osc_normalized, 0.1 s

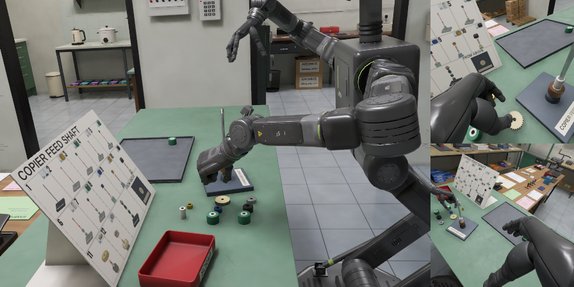R 375 -192 338, -16 39 -91, 92 39 0, 96, tips 15 -12 123, 21 106 124, 4 106 125, -13 107 122, -28 104 102. L 465 256 80, -5 -42 -91, -99 13 0, 15, tips 15 -25 124, 15 -67 125, 6 -43 74, -10 -40 66, -21 -39 60. Base. Camera 364 1199 540, 10 -93 -35, -99 -8 -6

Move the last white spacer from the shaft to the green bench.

[0.001, -0.002, -0.001, 0.000, 0.000, 0.000, -1.00, 0.000, 0.000, 0.000, 0.000, 0.000, 0.000, 0.000, 0.000, 0.000, 0.000, 0.000, 0.000, 0.000, 0.000, 0.000, -0.012, -0.125, 0.014, 0.000, 0.000, 0.000, 0.73, 0.000, -0.017, -0.006, 0.001, 0.016, 0.000, 0.000, 0.000, 0.000, 0.000, 0.000, 0.000, 0.000, 0.000, 0.000, 0.000, 0.000, 0.000]
